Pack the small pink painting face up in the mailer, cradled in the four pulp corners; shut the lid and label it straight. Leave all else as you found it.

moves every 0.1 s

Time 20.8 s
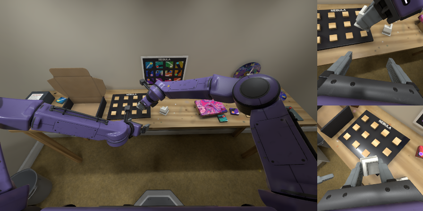C550 R475638369453582533557500582043e563557307 L474642338522573564594500467094e395552290 E500550

R499500500 L499500500 B502500534
R498500500 B502500545
L498500499 B503500555
R498500499 B503500564
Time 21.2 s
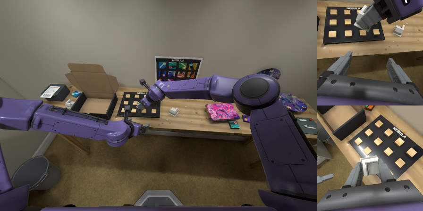C550 R475638369453582533557500582043e563557307 L474642338522573564594500467094e395552290 E500550

L499500499 B504500571
B505500576
R499499500 B505500580
L499499500 B505500583
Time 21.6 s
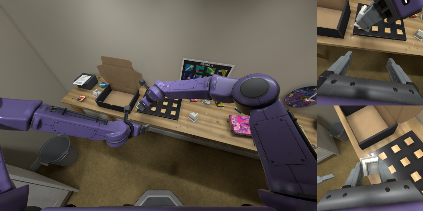C550 R475638369453582533557500582043e562557307 L474642338522573564594500467094e395552290 E500550

B504500584
B504500583
R500500499 L500500499 B504500580
B505500575
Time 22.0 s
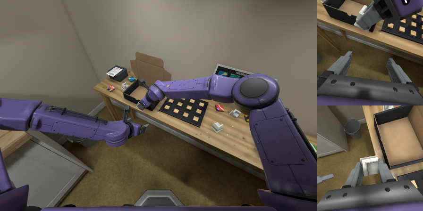C550 R475638369453582533557500582043e563557307 L474642338522573564594500467094e395552290 E500550

B504500568
R501500500 B504500560
B503500551
L501499499 B502500541
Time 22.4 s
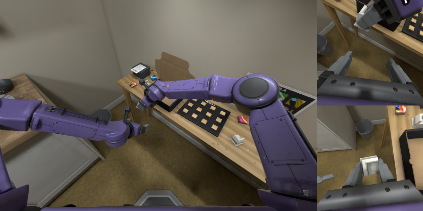C550 R475638369453582533557500582043e561557308 L474642338522573564594500467094e394552288 E500550

R502499500 L502500500 B501500530
B501500518
R503500500 L502500501 B503500505
B511500495
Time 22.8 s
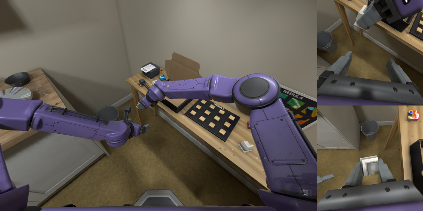C550 R475638369453582533557500582043e563557307 L474642338522573564594500467094e395552291 E500550

B524500485
R501501503 L501501502 B539499478
R501503505 B551499472
B559498469
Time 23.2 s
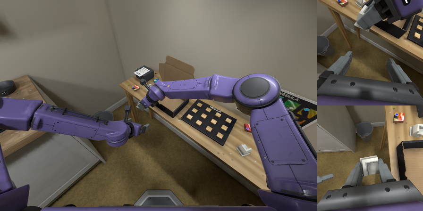C550 R476638369453582533557499582043e563557308 L474642339522573565594500467094e395552291 E500550

B562498467
L501500500 B560498467
B553499473
B542499478
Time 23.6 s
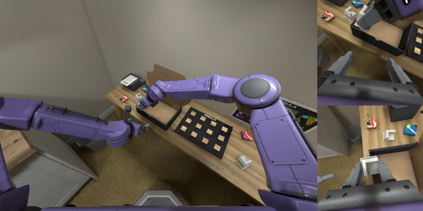C550 R476639368453582532557500582043e563557306 L474642338522573564594500467094e395552289 E500550

B527500485
B512500492
hold
hold
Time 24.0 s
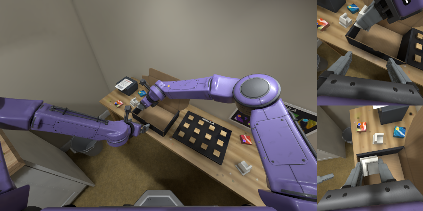C550 R475639369453582532557500582043e563557306 L474642338522574564594500467094e395552290 E500550

hold
hold
L500501502
hold
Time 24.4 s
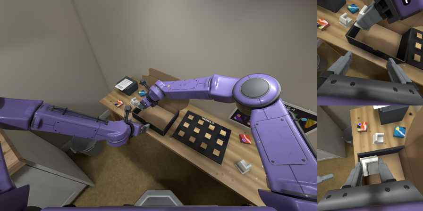C550 R476638369453582533557500582043e563557306 L474642338522573564594500467094e395552290 E500550

hold
hold
hold
hold
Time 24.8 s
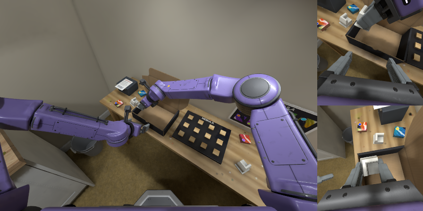C550 R476638369453582533557500582043e563557307 L474642338522573564594500467094e395552291 E500550

R500508502
R499517502
R498530503
R496539504
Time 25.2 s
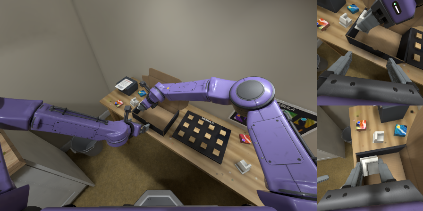C550 R475643370453582533557500582043e562560308 L474642338522573564594500467094e395552291 E500550

R494544505
R493543505
R493536505
R495529503
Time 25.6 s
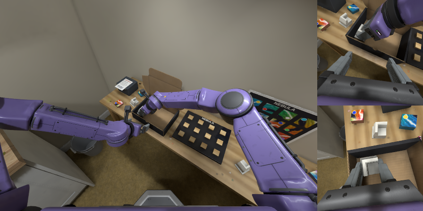C550 R473659371453582532557500582043e557572308 L474642338522573564595500467094e395552290 E500550

R497520502
R498514501
R499508501
R500503501500500500510
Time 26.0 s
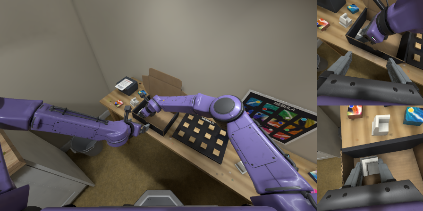C550 R472665372453582533557500582043e554577308 L474642338522573564594500467094e395552290 E500550

R500501500500500500506
hold
hold
R501497500
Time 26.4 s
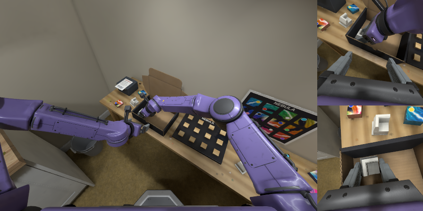C550 R472665372453582533557500582049e554578308 L474642338522573564594500467094e395552290 E500550

R501480499499500498500
R505465501497500496500
R515467511496500495500
R525484521496500494500
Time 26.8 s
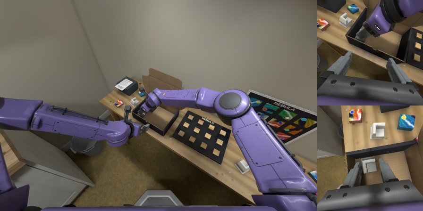C550 R475655374457585530557500582049e556572309 L474642338522573564594500467094e395552291 E500550

R523507520
R512520510
R496520495
R486511486500500500500
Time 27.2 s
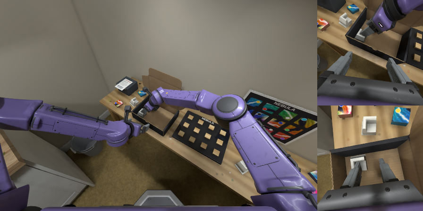C550 R478661376459587529557500582049e556577308 L474642338522573564595500467094e395552290 E500550

R483503485e490494499
R486500488
R492500494
R497499498
